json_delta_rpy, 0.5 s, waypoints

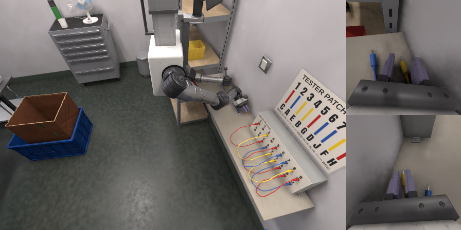R 596 -41 23, 44 -76 -47, -86 -50 0, 11. L 517 371 22, 15 87 -47, 98 -17 0, 38. Base. Camera 40 -875 1004, -1 64 -77, 100 -1 -3

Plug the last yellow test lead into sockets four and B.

{"right": {"position": {"x": -0.3, "y": 0.1, "z": 0.6}, "grip": 0.00}, "left": {"position": {"x": 0.0, "y": 0.0, "z": -2.0}, "grip": 0.00}}
